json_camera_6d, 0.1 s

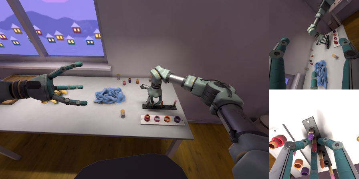R 129 97 726, -1 78 63, 82 -36 45, 23, tips 0 -19 147, 17 10 147, -17 9 147. L -215 -18 408, 86 -11 49, 36 82 -45, 142, tips 0 82 147, 71 -41 147, -71 -41 147. Base. Camera 587, 0 -77 -64
{"right": {"position": [0.129, 0.097, 0.726], "rotation": [-0.576, -0.520, 0.631, 0.818, -0.357, 0.452], "gripper": 0.023, "thumb": [0.000, -0.019, 0.147], "index": [0.017, 0.010, 0.147], "middle": [-0.017, 0.009, 0.147]}, "left": {"position": [-0.215, -0.018, 0.408], "rotation": [0.355, -0.564, -0.746, 0.360, 0.818, -0.448], "gripper": 0.142, "thumb": [0.000, 0.082, 0.147], "index": [0.071, -0.041, 0.147], "middle": [-0.071, -0.041, 0.147]}, "base": [0.000, 0.000, 0.000]}

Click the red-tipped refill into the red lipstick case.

{"right": {"position": [0.129, 0.096, 0.726], "rotation": [-0.572, -0.522, 0.633, 0.820, -0.355, 0.449], "gripper": 0.006, "thumb": [0.000, -0.014, 0.145], "index": [0.011, 0.006, 0.144], "middle": [-0.009, 0.005, 0.144]}, "left": {"position": [-0.215, -0.018, 0.408], "rotation": [0.354, -0.565, -0.745, 0.361, 0.818, -0.449], "gripper": 0.142, "thumb": [0.000, 0.082, 0.147], "index": [0.071, -0.041, 0.147], "middle": [-0.071, -0.041, 0.147]}, "base": [0.000, 0.000, 0.000]}
